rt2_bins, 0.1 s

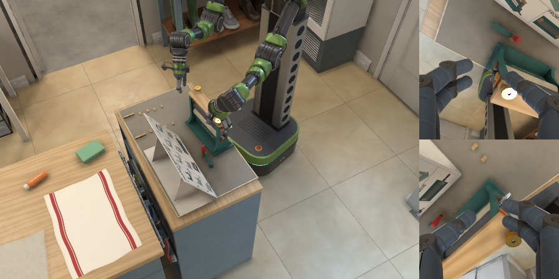R 677 32 1140, 0 0 -100, -76 -65 0, 31, tips 0 -25 145, 12 23 146, -12 23 147. L 730 343 1153, -3 -2 -100, 19 -98 1, 39, tips 0 28 145, 12 -28 147, -12 -28 147. Base. Camera 1541 1194 2571, -41 -46 -79, -73 68 -2

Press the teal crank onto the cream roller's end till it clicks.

0 128 128 128 128 128 128 193 128 128 128 128 128 128 128 128 128 128 128 128 128 128 128 174 128 128 128 128 128 128 128 128 128 137 146 128
